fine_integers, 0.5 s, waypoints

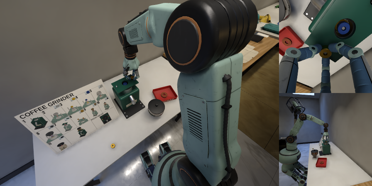R 493 50 993, 0 -1 -100, 92 39 0, 18, tips 0 -17 146, 15 7 146, -15 10 146. Base. Head -22 53. Camera 44 183 1452, 55 -22 -80, -37 -93 0
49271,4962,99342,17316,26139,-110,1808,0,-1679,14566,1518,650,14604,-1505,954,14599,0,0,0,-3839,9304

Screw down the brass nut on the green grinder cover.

49355,4822,99458,29020,11942,-72,343,0,-233,13795,-674,-48,13306,393,-264,13400,15,28,-1,-3836,9304
